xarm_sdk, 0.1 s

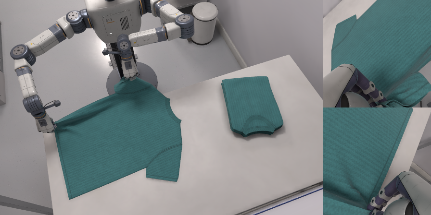R 542 -511 75, -41 -2 -91, 91 -8 -41, 0, tips 14 42 124, 23 51 126, 8 54 127, -12 47 122, -27 49 109. L 432 -42 150, -22 -2 -97, -97 9 22, 0, tips 16 -37 124, 22 -50 126, 3 -45 124, -12 -47 122, -27 -49 109. Base. Camera 1278 -85 1333, -45 12 -89, 32 95 -4
right.set_servo_cartesian([542.1, -510.7, 75.0, -156.0, 3.1, 86.1])
right.set_gripper_position(0)
right.move_thumb(14.2, 42.2, 124.2)
right.move_index(22.8, 51.5, 126.1)
right.move_middle(8.4, 54.3, 126.8)
right.move_ring(-12.4, 47.2, 122.0)
right.move_little(-27.2, 49.1, 109.2)
left.set_servo_cartesian([432.2, -42.0, 150.0, 167.2, -2.0, -94.8])
left.set_gripper_position(0)
left.move_thumb(16.2, -36.9, 123.7)
left.move_index(21.7, -49.8, 125.5)
left.move_middle(2.9, -45.1, 124.2)
left.move_ring(-12.4, -46.8, 122.0)
left.move_little(-27.3, -48.6, 109.5)
base.move(0.0, 0.0, 0.0)

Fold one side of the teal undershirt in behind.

right.set_servo_cartesian([549.0, -510.4, 75.8, -153.0, 3.5, 86.7])
right.move_thumb(20.4, 79.5, 102.7)
right.move_index(18.2, 27.5, 114.0)
right.move_middle(4.9, 40.4, 119.7)
right.move_ring(-12.4, 47.6, 122.0)
right.move_little(-27.5, 49.4, 109.2)
left.set_servo_cartesian([437.8, -41.4, 153.1, 165.5, -2.2, -94.2])
left.move_thumb(20.2, -72.9, 104.0)
left.move_index(18.0, -26.4, 113.3)
left.move_middle(5.5, -36.6, 118.9)
left.move_little(-28.0, -49.5, 109.4)
